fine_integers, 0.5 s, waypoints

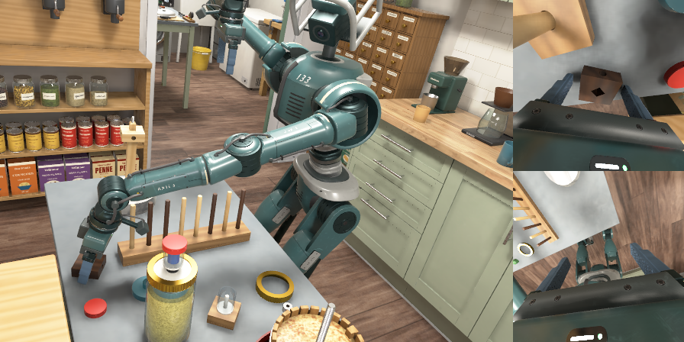R 316 -83 1211, 0 0 -100, 0 -100 0, 110. L 682 309 817, 24 -7 -97, 29 96 0, 88. Base. Camera 637 1122 1518, -33 -82 -46, -94 29 16
31567,-8343,121067,31387,32,59,11000,68196,30948,81666,4211,28612,-460,8837,0,0,0

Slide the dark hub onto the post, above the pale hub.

31559,-8346,121068,31389,31,60,11000,68196,30880,81646,4211,28614,-460,4232,-14,-10,0
